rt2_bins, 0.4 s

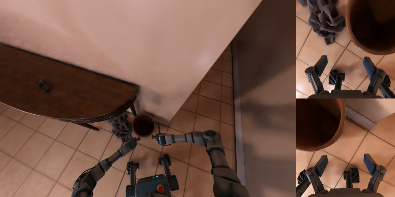R 460 -131 279, 26 -1 -97, 1 -100 1, 96. L 465 111 281, 26 2 -97, 2 -100 -2, 96. Base. Head -10 62. Camera 352 -11 1289, 46 -8 -89, -17 -99 0

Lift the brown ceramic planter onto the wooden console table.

0 177 130 125 128 128 128 0 175 128 125 128 128 128 0 128 128 128 128 128
